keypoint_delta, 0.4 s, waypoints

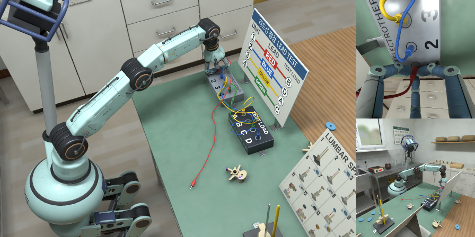R 53 1254 1402, 12 98 14, -92 6 39, 13, tips 0 -17 133, 12 7 133, -12 6 133. Base. Camera 1322, -7 74 66, 100 10 0

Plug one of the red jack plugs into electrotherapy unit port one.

R500500500495500502505500498t500500500i493496500m501500499 B500500500
